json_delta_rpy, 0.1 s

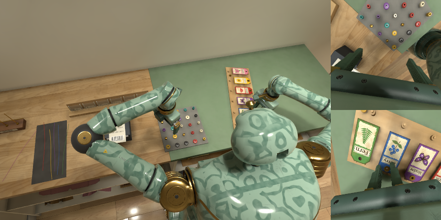R 439 -300 38, -6 16 -98, 95 31 -1, 21. L 400 202 184, 0 -1 -100, -86 -50 0, 110. Base. Camera 16 305 964, 49 -13 -86, -21 -98 2

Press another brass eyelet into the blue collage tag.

{"right": {"position": {"x": 0.5, "y": 0.0, "z": -0.4}, "grip": 0.00}}
